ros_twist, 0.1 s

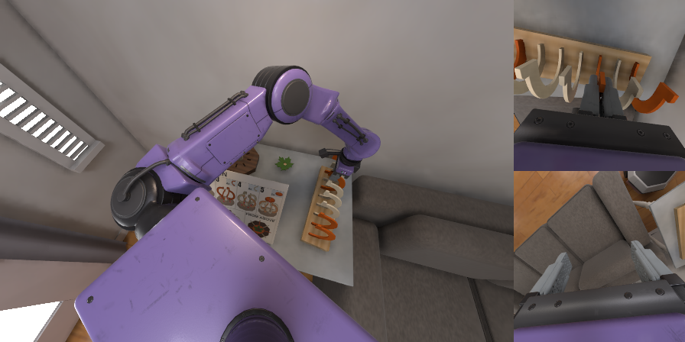R 262 -559 520, 0 0 -100, 0 100 0, 94. L 552 14 153, 0 0 -100, 95 30 0, 9. Base. Head 40 60. Camera 101 42 762, 38 32 -87, 64 -77 0

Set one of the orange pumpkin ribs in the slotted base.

right_twist: {linear: {x: 0.000, y: 0.000, z: 0.000}, angular: {x: 0.00, y: 0.00, z: 0.00}}
right_gripper: {position: 0.094}
left_twist: {linear: {x: -0.012, y: 0.044, z: 0.149}, angular: {x: 0.00, y: 0.01, z: 0.26}}
left_gripper: {position: 0.000}
cmd_vel: {linear: {x: 0.000, y: 0.000}, angular: {z: 0.00}}
head: {pan: 0.00, tilt: 0.00}
